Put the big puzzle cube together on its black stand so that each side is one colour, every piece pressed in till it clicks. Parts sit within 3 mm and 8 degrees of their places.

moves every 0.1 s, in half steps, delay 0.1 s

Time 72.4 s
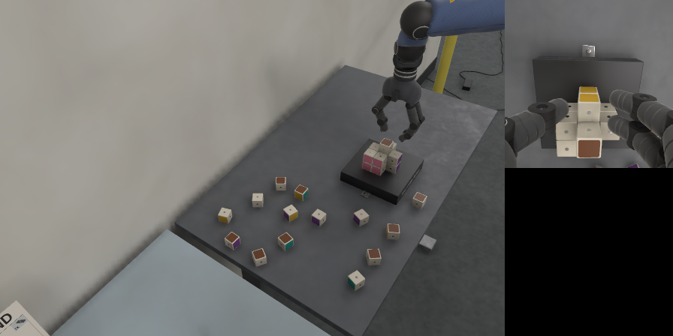C544 R590713506498600493574496432044t500466677i515532678m485533678e694608481

R419442430505554489500e407402463
R414456426507554492500e397410461
R410470423507554492500e400444472
R410482425508554494500e400478485
R407494426508554494500e397496490
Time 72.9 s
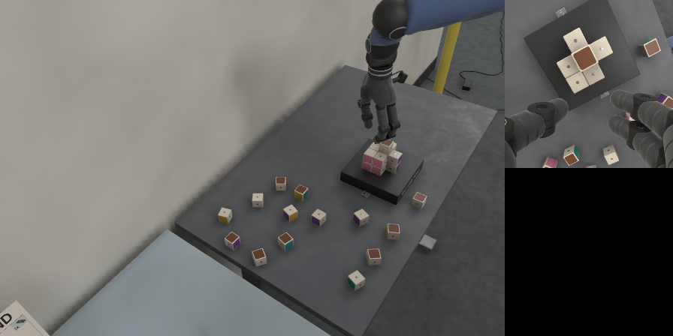C544 R568699487505600498530497405044t500466677i515532678m485533678e670586472

R405502428508554494500e391506488
R403510427509554497500e387512487
R402520431511554497500e386518484
R403528433511552497500e382518477
R405538440511552497500e380508460
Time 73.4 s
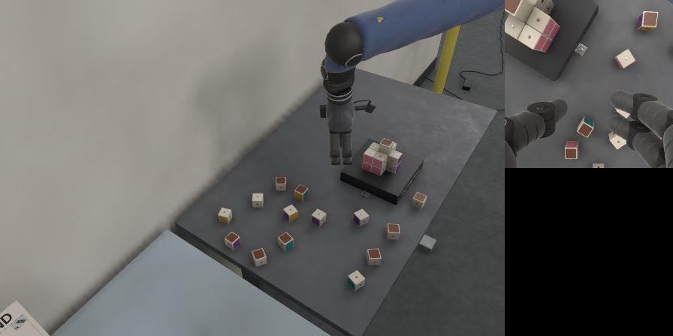C544 R542701468511599504479506402044t500466677i515532678m485533678e639586468

R409544448513552500500e384512457
R413556457513552500500e385516453
R417570469515552500500e387536460
R427582484515550500500e401564476
R440590497514546502500e418578488
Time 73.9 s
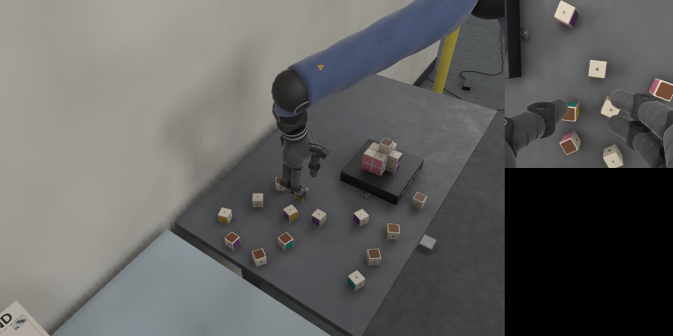C544 R518716456516598509435517426044t500466677i515532678m485533678e606590455

R458576506511534503500
R476552510508522502500
R492524506
hold
R500496500501500502500
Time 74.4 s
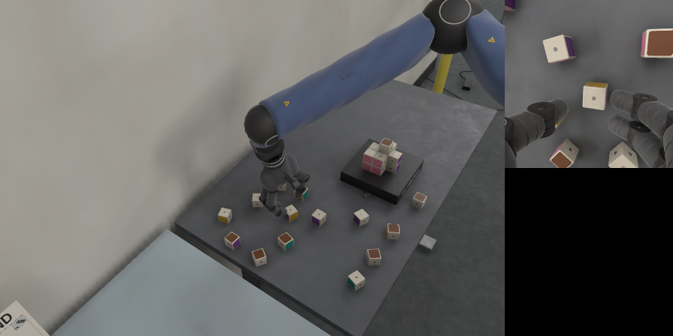C544 R508734457519598511417522448044t500466677i515532678m485533678e592605453

hold
R501500498
R501514498
R501530496
R499538496
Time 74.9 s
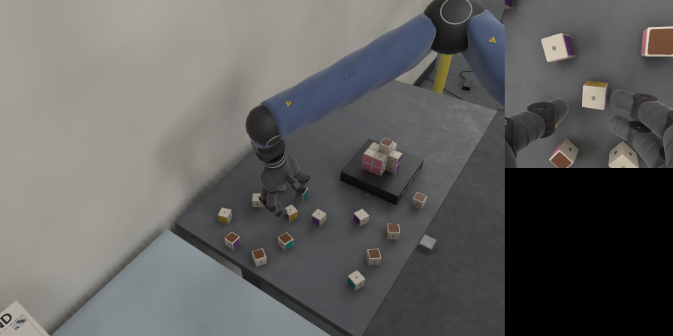C544 R507735457518598512417522448044t500466677i515532678m485533678e592606454

R499538498t500503500i500498500m500497500
R501526498t500503499i500499500m500498500
R501516498t500503500i500498500m500498500e490512499
R501506498t500505500i500491500m500495500
R501502496i500491500
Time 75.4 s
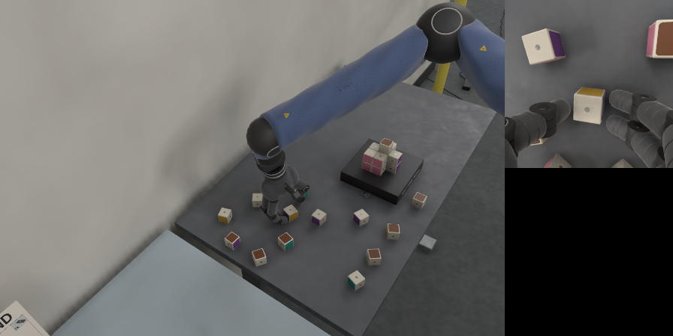C544 R507744457518598512417522448039t500469676i515531678m485531678e590611455

Rt500505500i500496500m500495500
Rt500501500m500495500
R499498498i500499500m500499500
Rt500503499i500496499m500499499
Rt500507498i500495499m500497499
